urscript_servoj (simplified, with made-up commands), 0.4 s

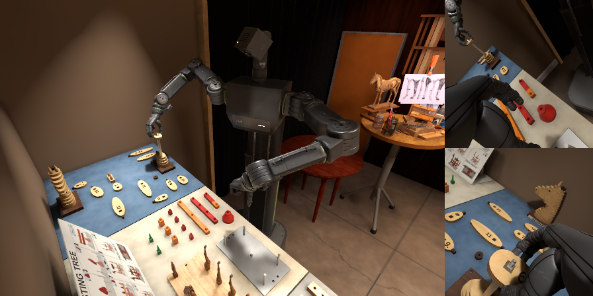R joints 68 133 -96 121 118 -27 -16, 253 -510 209, 6 24 -97, 98 -20 1, 37, tips 11 14 104, 21 65 106, 5 63 105, -8 36 47, -19 35 43. L joints 93 41 -106 89 131 -69 -85, 475 127 202, -1 1 -100, 50 87 0, 55, tips 13 -5 104, 20 -73 105, 5 -73 105, -8 -34 55, -18 -33 50. Torso joints 830. Base. Camera 1060 382 789, -75 -43 -51, -49 87 -2
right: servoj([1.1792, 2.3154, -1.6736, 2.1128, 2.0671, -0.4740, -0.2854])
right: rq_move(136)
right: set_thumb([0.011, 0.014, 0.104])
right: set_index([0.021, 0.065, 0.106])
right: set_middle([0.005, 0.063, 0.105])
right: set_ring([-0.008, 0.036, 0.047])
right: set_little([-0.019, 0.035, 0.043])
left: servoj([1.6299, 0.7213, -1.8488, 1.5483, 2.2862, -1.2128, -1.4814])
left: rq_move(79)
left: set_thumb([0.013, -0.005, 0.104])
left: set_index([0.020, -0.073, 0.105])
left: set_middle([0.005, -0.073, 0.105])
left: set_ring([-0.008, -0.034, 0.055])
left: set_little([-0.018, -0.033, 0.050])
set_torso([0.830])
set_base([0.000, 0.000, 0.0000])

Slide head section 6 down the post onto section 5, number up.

right: servoj([1.1980, 2.2731, -1.7613, 2.0878, 2.0494, -0.4124, -0.3130])
right: rq_move(182)
right: set_thumb([0.015, 0.041, 0.097])
right: set_index([0.019, 0.049, 0.102])
right: set_middle([0.005, 0.052, 0.102])
right: set_ring([-0.009, 0.036, 0.048])
right: set_little([-0.018, 0.035, 0.043])
left: servoj([1.6296, 0.7206, -1.8485, 1.5472, 2.2869, -1.2134, -1.4819])
left: rq_move(78)
left: set_index([0.020, -0.072, 0.105])
set_base([0.000, 0.000, 0.0004])
